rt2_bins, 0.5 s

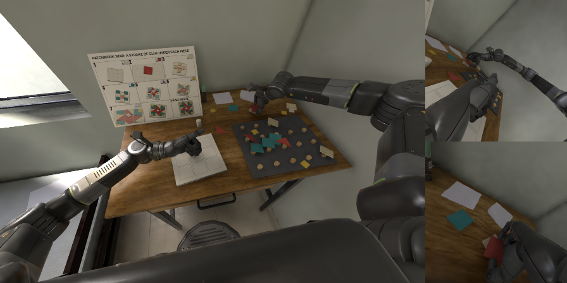R 595 -333 1001, 1 6 -100, 98 -21 0, 28, tips 17 18 107, 17 77 108, 6 44 68, -10 40 60, -21 39 54. L 318 -32 1082, -70 -72 -3, -71 70 -10, 0, tips 54 -100 78, 23 -47 56, 6 -38 55, -12 -36 53, -28 -42 65. Base. Head -10 52. Camera 66 -14 1473, 60 -11 -79, -17 -98 0

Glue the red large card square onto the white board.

0 121 140 138 128 128 133 221 128 128 128 128 128 128 128 129 126 127 129 127 128 129 126 128 130 134 128 128 128 255 128 128 128 128 128 128 128 128 128 128 128 128 128 128 128 128 128 128 128 128
